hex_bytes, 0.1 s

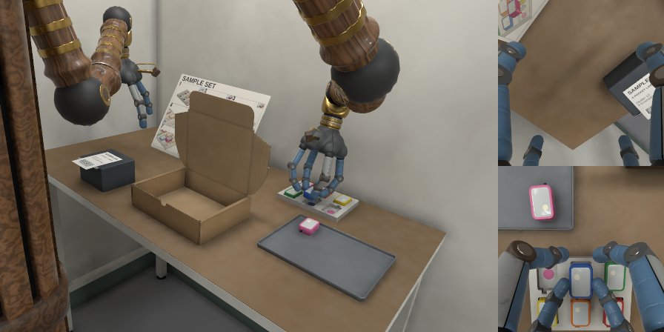R 218 457 970, -18 96 -23, -13 21 97, 54, tips 0 -37 179, 36 0 178, 0 37 179, -37 0 179. L -379 352 1182, 0 100 0, 79 0 -62, 195, tips 0 110 179, 110 0 179, 0 -110 179, -110 0 179. Base. Camera 1319, 3 38 92, 100 -9 0

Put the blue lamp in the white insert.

7EE81582A80780980ACC3800800800800800800800800800800800800800800800800800800000800800800800800800800800800800800800800800800
